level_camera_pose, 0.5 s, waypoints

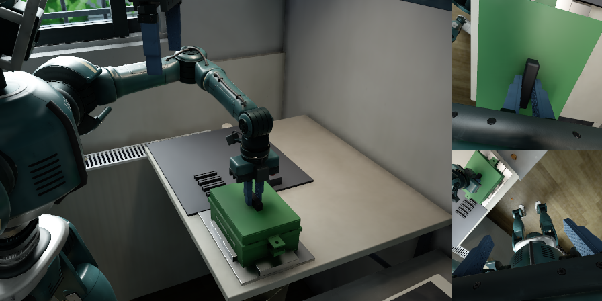R -94 187 630, 0 100 0, -13 0 -99, 110. L 64 615 841, 0 100 0, 91 0 41, 16. Base. Camera 1597, 0 49 87, 100 1 0
R477547408500600500487500401110 L516654460500600500591500541016 B500500500

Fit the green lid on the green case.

R477547407 L516656460500600500591500541012
